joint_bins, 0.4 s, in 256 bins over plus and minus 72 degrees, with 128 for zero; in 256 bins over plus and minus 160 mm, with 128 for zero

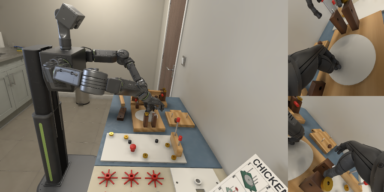R joints 101 45 -118 103 44 -40 71, 607 -158 991, 20 5 -98, 95 25 20, 67, tips 18 -2 105, 20 79 105, 6 78 105, -9 34 55, -18 33 50. L joints 93 17 -122 82 70 -27 42, 579 -10 895, 1 0 -100, -75 67 0, 0, tips 11 -53 90, 16 -27 99, 6 -29 96, -10 -37 99, -23 -65 92. Torso joints 752. Base. Camera 442 -1014 1469, 9 91 -41, 99 -6 10

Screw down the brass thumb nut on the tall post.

128 137 129 140 123 123 130 207 125 129 128 128 128 128 128 128 128 128 128 128 128 128 128 128 128 128 128 128 128 128 4 128 128 128 128 128 128 128 128 128 128 128 128 128 128 128 128 128 128 128
